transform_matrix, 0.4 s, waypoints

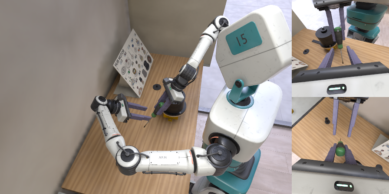R 397 74 209, 34 39 -86, 76 -65 0, 32. L 440 125 202, -52 -62 -58, -77 64 0, 54. Base. Camera 54 625 1052, 40 -52 -75, -82 -57 -4
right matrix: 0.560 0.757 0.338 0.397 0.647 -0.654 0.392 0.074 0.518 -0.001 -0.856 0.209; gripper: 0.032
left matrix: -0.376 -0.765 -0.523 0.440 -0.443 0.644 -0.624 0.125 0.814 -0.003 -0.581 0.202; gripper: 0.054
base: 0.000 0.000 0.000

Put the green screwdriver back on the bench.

right matrix: 0.545 0.765 0.342 0.397 0.649 -0.644 0.406 0.074 0.531 0.001 -0.847 0.202; gripper: 0.000
